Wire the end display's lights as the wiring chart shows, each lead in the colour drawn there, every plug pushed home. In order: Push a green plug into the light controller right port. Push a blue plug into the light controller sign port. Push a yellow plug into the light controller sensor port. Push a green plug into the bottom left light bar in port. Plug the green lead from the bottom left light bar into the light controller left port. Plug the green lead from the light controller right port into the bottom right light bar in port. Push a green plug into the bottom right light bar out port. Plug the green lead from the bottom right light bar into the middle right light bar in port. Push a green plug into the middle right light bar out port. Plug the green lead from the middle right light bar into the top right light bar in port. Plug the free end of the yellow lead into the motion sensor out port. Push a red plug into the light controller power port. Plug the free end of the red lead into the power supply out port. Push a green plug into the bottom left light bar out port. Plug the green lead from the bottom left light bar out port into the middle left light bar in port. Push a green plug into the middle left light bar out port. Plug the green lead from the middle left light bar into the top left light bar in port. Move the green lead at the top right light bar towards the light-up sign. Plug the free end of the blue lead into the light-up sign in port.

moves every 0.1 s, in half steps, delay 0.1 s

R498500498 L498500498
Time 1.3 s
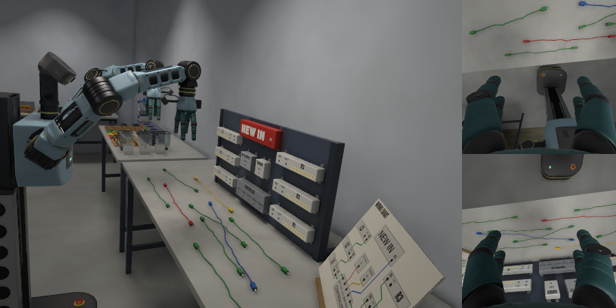C513 R463550544500600500466500594112t519434631i519566631m481566631r481434631e404520501 L412550640500600500534500406112t519566631i519434631m481434631r481566631e339516655

R498496500 L498496500
R498488500e502490504 L498488500e504490500
R496476500e502478504 L498476500e502478500
R496462499e502464502 L496462499e502462500
R496450499e502454504 L496452499e502454500
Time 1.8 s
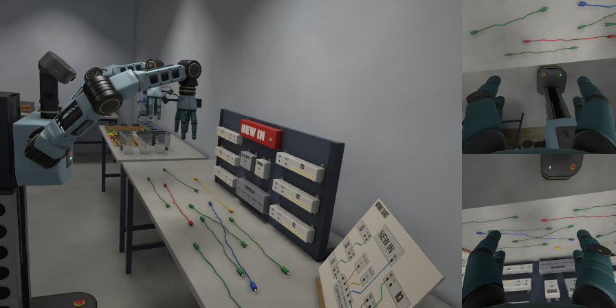C513 R463548545500600500466500594112t519434631i519566631m481566631r481434631e404517501 L412547640500600500534500406112t519566631i519434631m481434631r481566631e339513655

R496440499e503448508 L496440499e504448498
R498436498e501446510 L498436500e505446495
R498436500e503448510 L498436500e505446495
R498440500e503448506 L498440498e506446497
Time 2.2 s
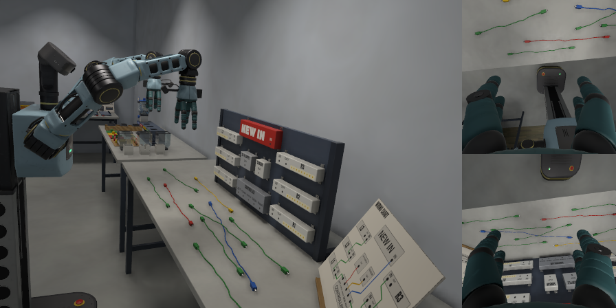C513 R463538544500600500466500594112t519434631i519566631m481566631r481434631e404508502 L412538640500600500534500406112t519566631i519434631m481434631r481566631e340504655

R498444500e502448504 L498444498e504446500
R498446498e502446504 L498444498e504446500
R498444498e502446504 L498444498e504446500
R496442499e502446504 L498442498e504446498
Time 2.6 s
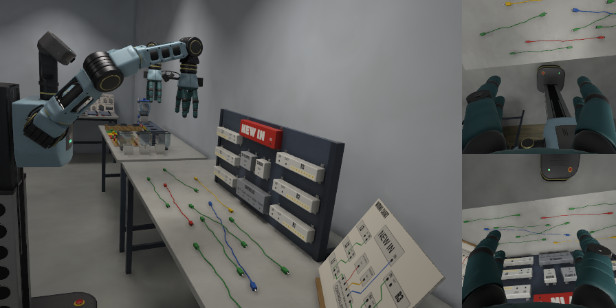C513 R463527545500600500466500594112t519434631i519566631m481566631r481434631e404499502 L412527640500600500534500406112t519566631i519434631m481434631r481566631e340495655

R496446499e502448502 L498446500e504446500
R498446498e502448504 L498446500e504448500
R498446498e502448504 L498446500e504448500
R498444500e502448504 L496446499e504446500
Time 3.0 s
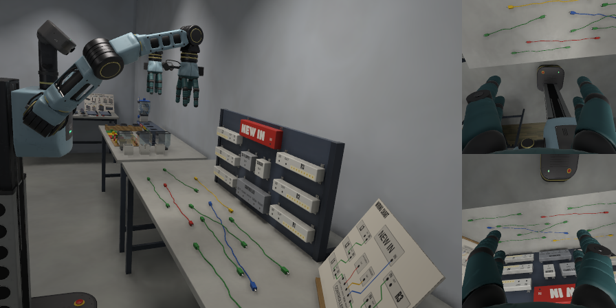C513 R463519544500600500466500594112t519434631i519566631m481566631r481434631e404490502 L412519640500600500534500406112t519566631i519434631m481434631r481566631e340485655

R496446500e502448502 L496446499e502446500
R496446499e502448504 L496444499e502446500
R496446499e502448504 L498444498e504448500
R498446498e502448504 L498444500e504448500
